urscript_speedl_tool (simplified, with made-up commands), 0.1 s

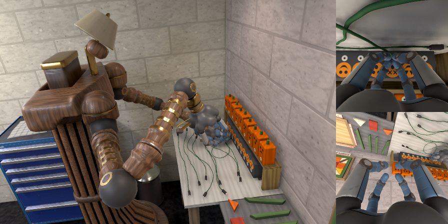R 148 574 863, 42 90 14, 38 -31 87, 35, tips 0 -28 179, 27 0 178, 0 27 178, -27 0 178. L 322 948 1419, 79 61 5, -48 56 67, 6, tips 0 13 178, 13 -2 178, -1 -13 177, -13 0 178. Base. Camera 986, -5 44 89, 99 10 0

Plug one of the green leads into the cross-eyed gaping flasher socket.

right: speedl(in_tool([0.000, 0.000, 0.000, 0.00, 0.00, 0.00]), a=5)
right: rq_move(208)
right: set_thumb([0.000, 0.000, 0.000])
right: set_index([0.000, 0.000, 0.000])
right: set_middle([0.000, 0.000, 0.000])
right: set_ring([0.000, 0.000, 0.000])
left: speedl(in_tool([-0.028, -0.020, -0.010, 0.00, 0.00, 0.00]), a=5)
left: rq_move(255)
left: set_thumb([0.000, 0.000, 0.000])
left: set_index([0.017, 0.004, -0.001])
left: set_middle([0.005, -0.013, 0.007])
left: set_ring([0.000, 0.000, 0.000])
set_base([0.000, 0.000, 0.00])
